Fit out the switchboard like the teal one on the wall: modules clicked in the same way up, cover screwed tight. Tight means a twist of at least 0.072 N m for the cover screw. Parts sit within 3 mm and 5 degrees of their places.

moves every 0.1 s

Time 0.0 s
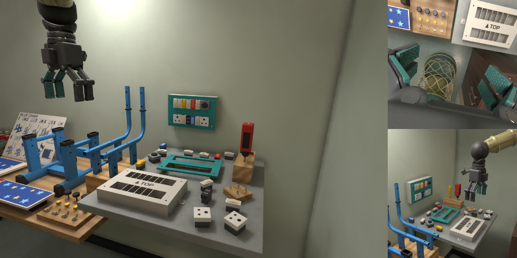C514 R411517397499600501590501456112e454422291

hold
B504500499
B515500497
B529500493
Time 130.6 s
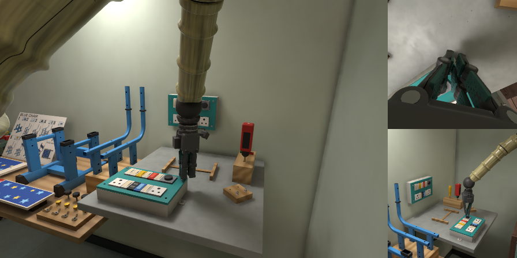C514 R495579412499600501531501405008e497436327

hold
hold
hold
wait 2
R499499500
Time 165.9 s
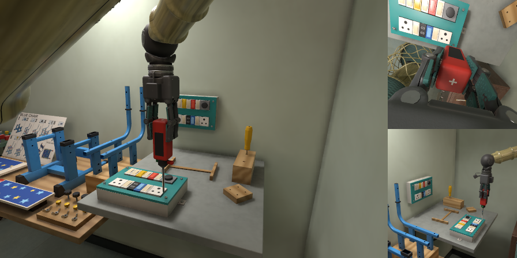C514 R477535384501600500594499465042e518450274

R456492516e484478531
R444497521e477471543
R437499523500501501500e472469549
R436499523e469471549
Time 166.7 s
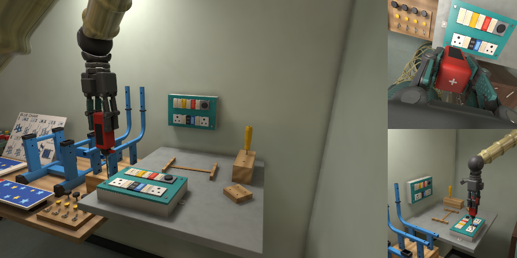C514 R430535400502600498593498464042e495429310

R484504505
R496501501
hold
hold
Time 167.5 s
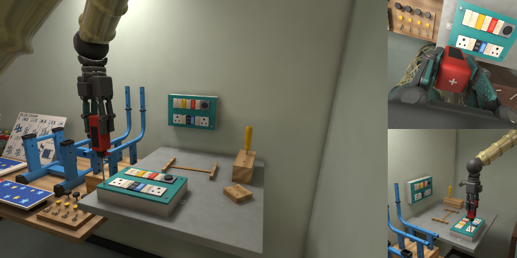C514 R428538401501600499593499463042e492428315

R500506500
R500508500
R500508500
hold
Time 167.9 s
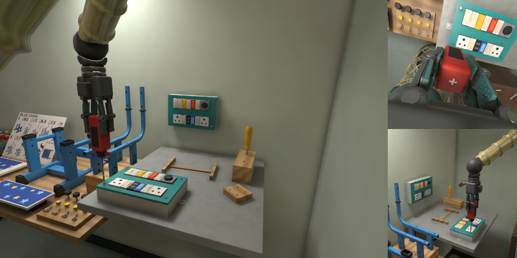C514 R428538401501600499593499463042e492428315

R500509500
hold
hold
hold
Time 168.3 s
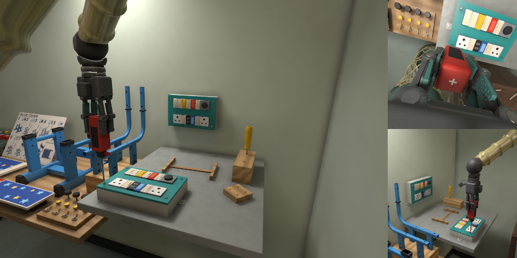C514 R428538401501600499593498464042e492428315

R501509499
hold
hold
R500509500
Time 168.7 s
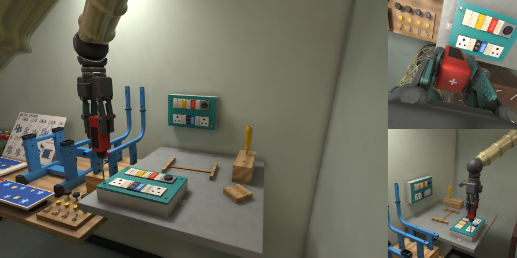C514 R428538401501600499593499463042e492428315

hold
hold
hold
hold
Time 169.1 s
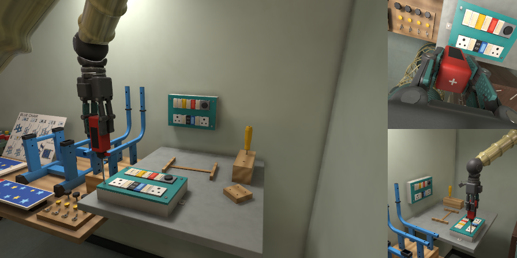C514 R428538401501600499593499464042e492428315

R500509500
hold
hold
R501509500
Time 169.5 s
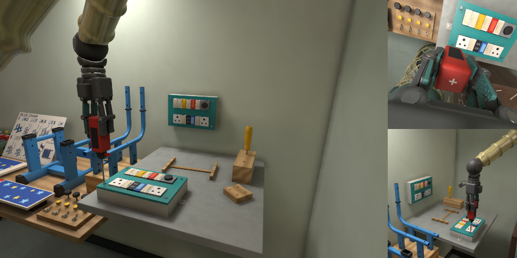C514 R428538401501600499593498464042e492428316

hold
hold
hold
hold
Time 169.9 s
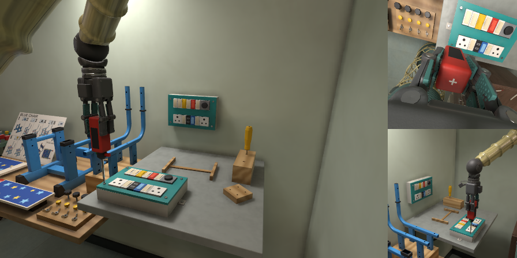C514 R428539401501600499593499464042e492428316

hold
hold
hold
hold
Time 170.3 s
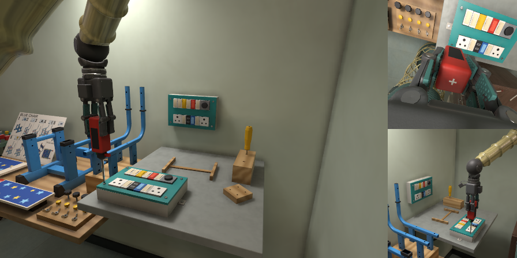C514 R428539401500600499593499464042e492428316

hold
hold
hold
hold
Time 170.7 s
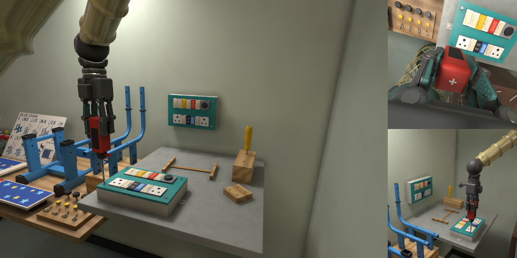C514 R428539401500600499594499465042e493428316

R500503500500500500500
R500500500500499500500
R500495499
R500491501e502500497
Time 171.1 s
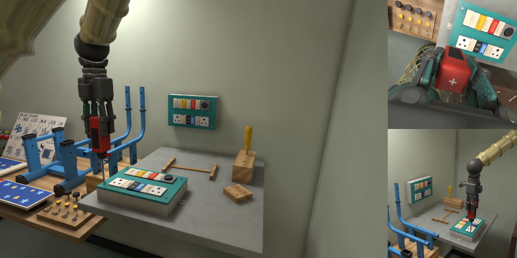C514 R428538401500600499594499466042e493428315

R502487507e501501501
R506489517e500502507
R511494532e499504517
R515497543500501500500e498507526
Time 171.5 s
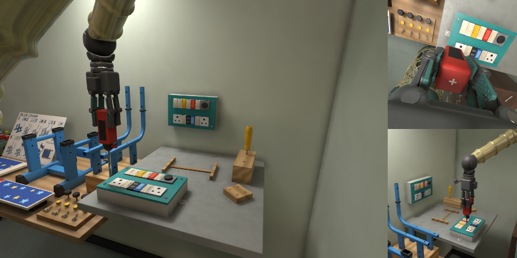C514 R432534411500600498594499466042e493429318

R517499548e498509530
R516500545501501499500e498509528
R511503533
R507506521
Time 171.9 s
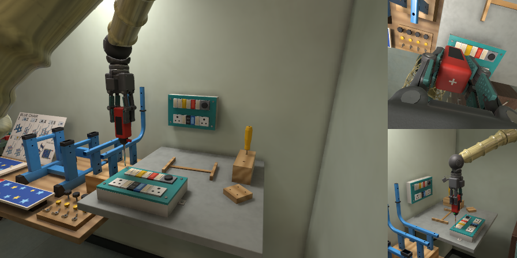C514 R437535427501600498593499464042e492433330

R503504510
hold
hold
hold
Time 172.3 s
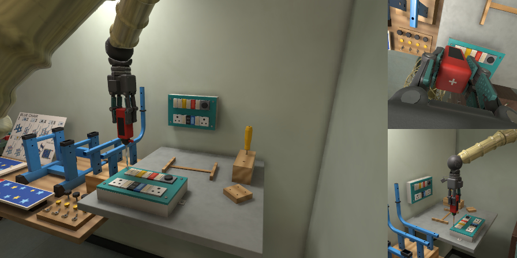C514 R438536429501600499593499464042e492434332

hold
hold
R499501500
R499503500
R499505500
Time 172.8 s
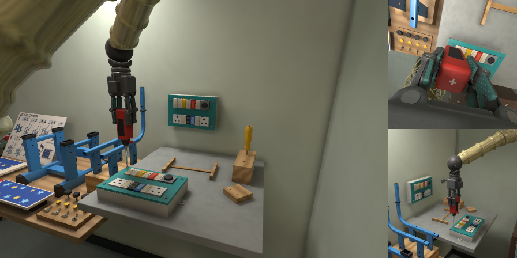C514 R438537429501600499593499464042e492434332

R500505500
R500506500
R500508500
R500509500
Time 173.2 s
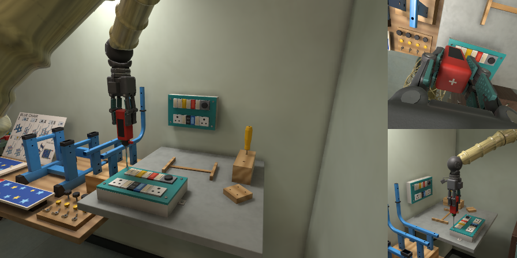C514 R438538429501600499593499464042e491434333

hold
hold
hold
hold
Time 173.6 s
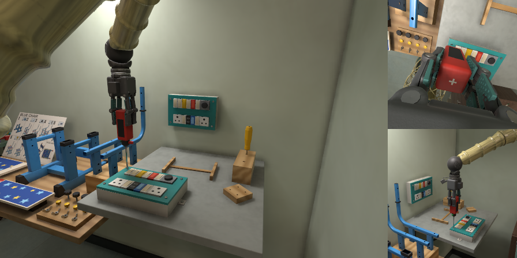C514 R438538429501600499593499465042e491434333

R500509500
hold
hold
hold
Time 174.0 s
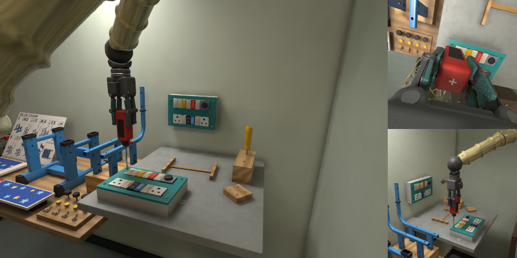C514 R438538429501600499593499465042e491434333

R500509500
hold
hold
R501509500
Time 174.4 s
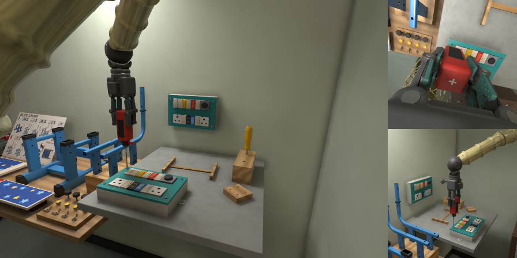C514 R438538429501600499593498465042e491434333

hold
hold
R500509500
hold
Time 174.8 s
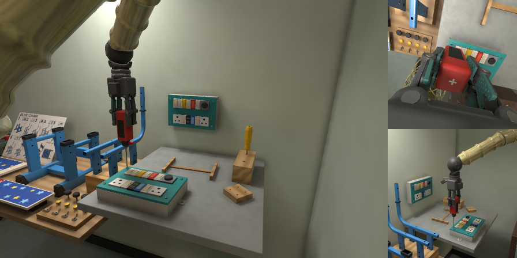C514 R438538429501600499593499465042e491434333

R500509500
hold
hold
hold
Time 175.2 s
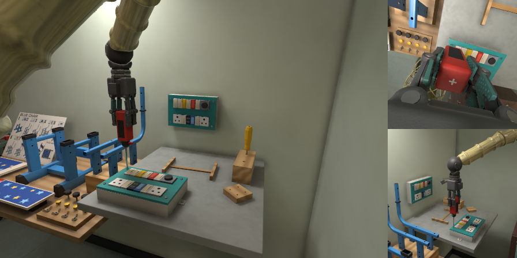C514 R438539429501600499593499465042e491434333

hold
hold
hold
hold
